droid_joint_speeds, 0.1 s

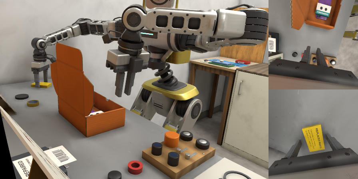R joints 86 84 -103 89 -90 72 -126, 374 -513 20, 0 0 -100, 75 66 0, 85. L joints 109 56 -102 105 -71 84 -47, 430 221 182, -1 -17 -98, -100 8 0, 22. Torso joints 330. Base. Camera 850 695 391, -67 -68 -30, -73 69 5

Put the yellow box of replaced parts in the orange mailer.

[-0.01, -0.02, -0.01, -0.02, 0.01, -0.02, -0.01, 0.23, 0.00, 0.00, 0.00, 0.00, 0.00, 0.00, 0.00, 0.80, 0.000, 0.000, 0.000, 0.00]
